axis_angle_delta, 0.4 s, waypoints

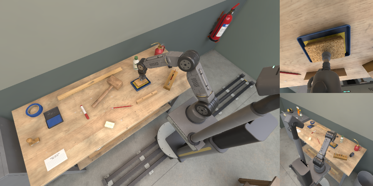R 559 165 60, 0 0 -100, 0 -100 0, 0. Base. Camera 44 606 992, 38 -33 -86, -57 -82 6

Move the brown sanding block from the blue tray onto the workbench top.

position: 0.0 0.0 -1.3; rotation: 0.19 -0.73 0.66 0.1
